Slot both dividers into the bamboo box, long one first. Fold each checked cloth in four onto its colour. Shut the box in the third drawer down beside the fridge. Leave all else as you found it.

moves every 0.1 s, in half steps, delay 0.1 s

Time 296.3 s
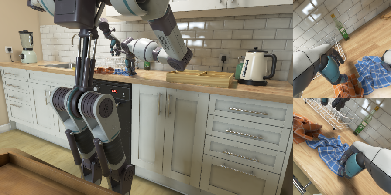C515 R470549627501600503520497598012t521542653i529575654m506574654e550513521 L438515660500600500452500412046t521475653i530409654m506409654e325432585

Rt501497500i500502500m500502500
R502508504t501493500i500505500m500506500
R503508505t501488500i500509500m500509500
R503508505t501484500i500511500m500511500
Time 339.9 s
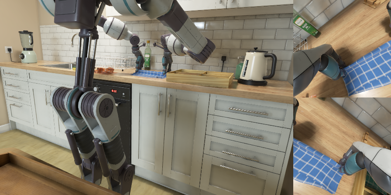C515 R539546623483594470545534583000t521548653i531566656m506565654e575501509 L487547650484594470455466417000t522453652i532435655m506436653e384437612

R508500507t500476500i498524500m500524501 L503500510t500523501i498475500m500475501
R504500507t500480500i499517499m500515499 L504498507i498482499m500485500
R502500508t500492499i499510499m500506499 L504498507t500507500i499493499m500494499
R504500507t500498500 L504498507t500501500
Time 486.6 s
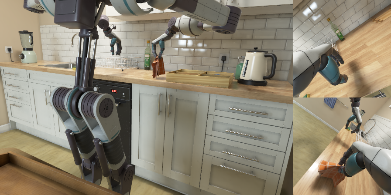C515 R524514604499600501412499548000t521545654i530565655m506562655e600465494 L441512641500600500452500412046t521475653i530409655m506410654e320435582

R513498482
R505500493
R502500499
hold
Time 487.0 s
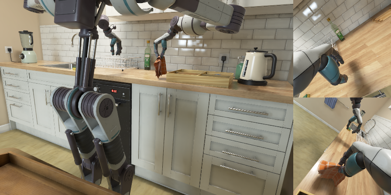C515 R526514602499600501412499548000t521545654i530565655m506562655e601465492 L441512641500600500452500412046t521475653i530409655m506410654e320435582

hold
hold
hold
hold
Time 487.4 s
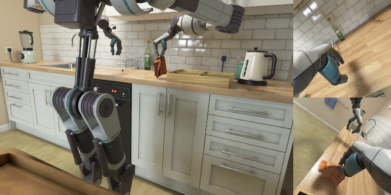C515 R526514602499600500412499548000t521545654i530565655m506562655e601465492 L441512641500600500452500412046t521475653i530409655m506410654e320435582

R500498500
hold
hold
hold
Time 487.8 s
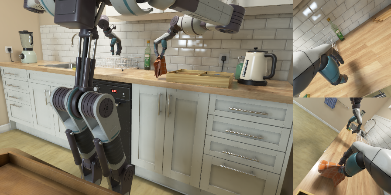C515 R526513602499600500412499548000t521545654i530565655m506562655e601465492 L441512641500600500452500412046t521475653i530409655m506410654e321435582

hold
hold
hold
hold
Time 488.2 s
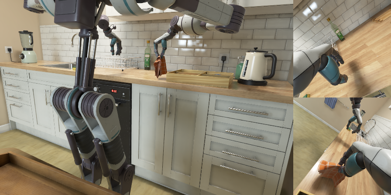C515 R526513602499600500412499548000t521545654i530565655m506562655e601465492 L441512641500600500452500412046t521475653i530409655m506410654e321435582

hold
hold
hold
hold
hold
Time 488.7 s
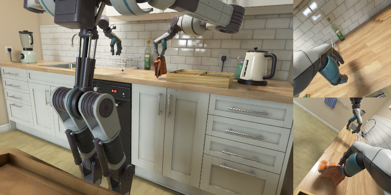C515 R526513602499600500412499548000t521545654i530565655m506562655e601465492 L441512641500600500452500412046t521475653i530409655m506410654e321435582

hold
R502500499
R505500497
R512502494
R522502486e509494482
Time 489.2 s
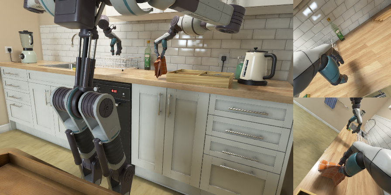C515 R527513602499600500412499548000t521545654i530565655m506562655e601465492 L441512641500600500452500412046t521475653i530409655m506410654e321435582

R531502482e512492476
R536502479
R538504478
R539502480
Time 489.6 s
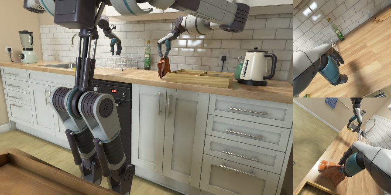C515 R533514598499600501412499548000t521545654i530565655m506562655e604464486 L441512641500600500452500412046t521475653i530409655m506410654e320435582

R539502480
R538504478
R538504478
R538504478e510494470
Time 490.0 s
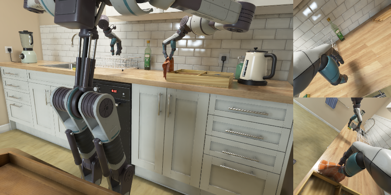C515 R542515593499600501412499548000t521545654i530565655m506562655e606465479 L441512641500600500452500412046t521475653i530409655m506410654e320435582

R538506478e510494470
R539508480501500502500e509500469
R539514480502500504500e508506467
R537516481503500505500e506508468
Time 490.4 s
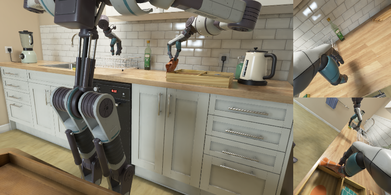C515 R550516589498600501412498548000t521545654i530565655m506562655e608464473 L441512641500600500452500412046t521475653i530409655m506410654e320435582

R537520481501500506500
R536522482503500505500
R536522482503500505500
R537522484503500505500
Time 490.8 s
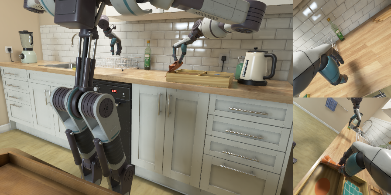C515 R558521585494600503412493548000t521545654i530565655m506562655e609467465 L441512641500600500452500412046t521475653i530409655m506410654e320435582

R537522484504500507500
R536524482504500507500
R534526483504500507500
R530526485503500505500e501506479
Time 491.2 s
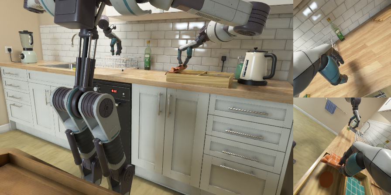C515 R566525581489599506413487548000t521545654i530565655m506562655e610470459 L441512641500600500452500412046t521475653i530409655m506410654e320435582

R531524486503500505500e502504481
R524516490
R512512494502500504500
R505504497
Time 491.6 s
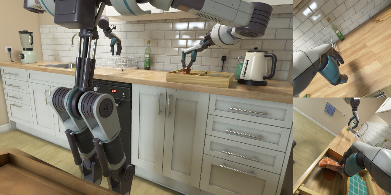C515 R571530579485599508413483547000t521545654i530565655m506562655e610471455 L441512641500600500452500412046t521475653i530409655m506410654e320435582

hold
hold
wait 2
R503502501
R506504499500502500500
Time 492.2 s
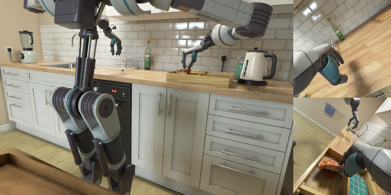C515 R572530579485598509414482547000t521545654i530565655m506562655e610472454 L441512641500600500452500412046t521475653i530409655m506410654e320435582

R510508497500504500500
R513512495500506500500
R517514494500508500500
R519514493500508500500
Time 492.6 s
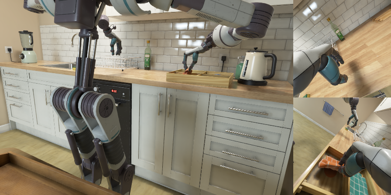C515 R574532578485598509415482550000t521545654i530565655m506562655e610472453 L441512641500600500452500412046t521475653i530409655m506410654e320435582

R519514493500508500500
R517516494500508500500
R515516494500508500500
R514516497502506499500
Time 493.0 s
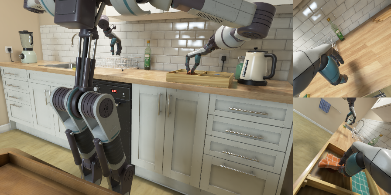C515 R578536577485598510418482555000t521545654i531565655m506562655e610473450 L441512641500600500452500412046t521475653i530409655m506410654e320435582

R512518496502504499500
R509522495
R505522497
R504520500
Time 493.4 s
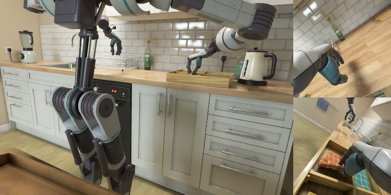C515 R580540576486598511420482557000t521545654i531565655m506562655e610474448 L441512641500600500452500412046t521475653i530409655m506410654e320435582

R504514500
R502510499
hold
hold
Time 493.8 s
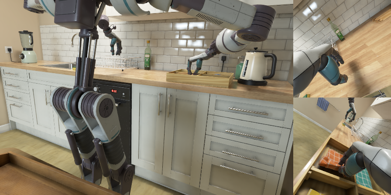C515 R581543576486598511420482557000t521545654i531565655m506562655e609475448 L441512641500600500452500412046t521475653i530409655m506410654e320435582

R500500500
hold
Rm500489494
R500498500t502521492i499490495m500497496
Rt501502497i499506499m500510498
R500496500t500489500i499516501m501518500
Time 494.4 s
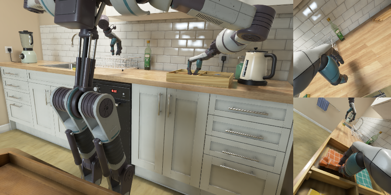C515 R581543576486598511420482557000t521546654i530565654m505562655e609475448 L441512641500600500452500412046t521475653i530409655m506410654e320435582

Rt500486500i499516500m501518500
R500496500t500486502i500512501m500513501
R500496500t500495500i500504500m500505500
R500496500t500499500e502490504
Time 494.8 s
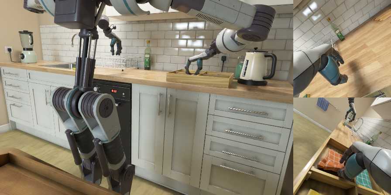C515 R581542576486598511420482557029t521533653i530583655m506583654e609475448 L441512641500600500452500412046t521475653i530409655m506410654e320435582

R500496500m500499500
hold
R499496498498500501500
R500490500
